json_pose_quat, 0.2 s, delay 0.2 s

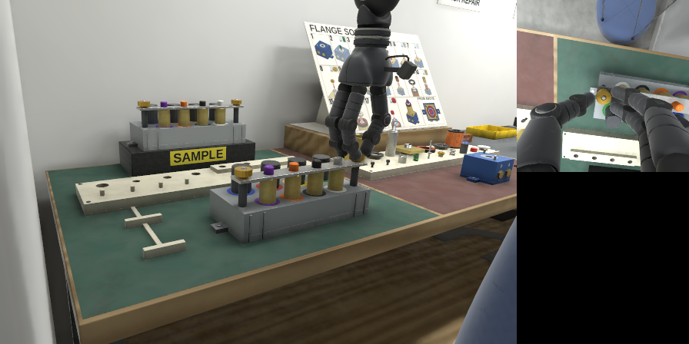R 531 -131 126, 0 0 -100, -9 100 0, 26, tips 0 -26 177, 15 23 178, -15 24 178. Base. Camera 55 386 268, 81 -51 -28, -52 -85 4
{"arm": {"position": [0.531, -0.131, 0.126], "rotation": [0.002, -0.047, 0.999, 0.001], "gripper": 0.026, "thumb": [0.000, -0.026, 0.177], "index": [0.015, 0.023, 0.178], "middle": [-0.015, 0.024, 0.178]}, "base": [0.000, 0.000, 0.000]}

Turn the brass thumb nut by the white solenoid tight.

{"arm": {"position": [0.533, -0.130, 0.125], "rotation": [-0.001, -0.413, 0.911, 0.002], "thumb": [0.000, -0.025, 0.176], "middle": [-0.015, 0.023, 0.178]}}
